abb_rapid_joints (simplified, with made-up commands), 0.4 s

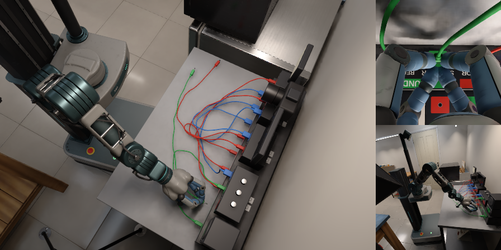R joints 91 -69 42 108 -10 -21 -56, 610 -336 51, 77 -15 -62, 56 61 55, 6, tips 0 -17 155, 16 0 156, 0 8 152, -8 0 152. Torso joints 559. Base. Camera 588 -470 1035, -9 37 -93, 96 27 2
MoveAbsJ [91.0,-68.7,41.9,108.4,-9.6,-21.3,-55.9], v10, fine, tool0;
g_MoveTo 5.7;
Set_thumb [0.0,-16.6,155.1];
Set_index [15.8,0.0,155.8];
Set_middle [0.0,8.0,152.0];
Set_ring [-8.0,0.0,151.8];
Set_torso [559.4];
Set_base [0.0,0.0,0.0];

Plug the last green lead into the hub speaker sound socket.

MoveAbsJ [89.5,-67.3,43.6,106.0,-9.4,-20.8,-55.5], v40, fine, tool0;
g_MoveTo 0.0;
Set_thumb [0.0,12.4,135.0];
Set_index [-29.2,-1.0,112.8];
Set_middle [0.0,-26.3,118.6];
Set_ring [26.3,0.0,118.5];
Set_base [0.1,0.0,0.0];
